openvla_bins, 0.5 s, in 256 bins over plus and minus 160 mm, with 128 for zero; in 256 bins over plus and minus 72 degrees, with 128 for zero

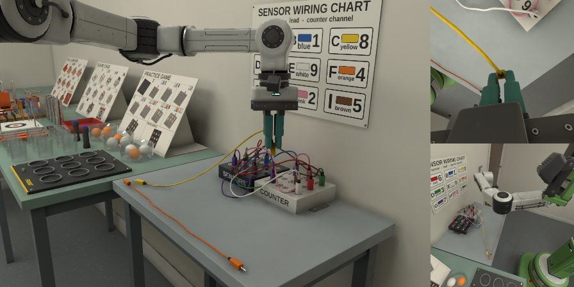R 128 -2 832, 1 98 18, 100 -1 2, 11. Base. Camera 418, 0 -96 -28

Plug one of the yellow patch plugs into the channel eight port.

139 108 170 150 143 131 0 128 128 128
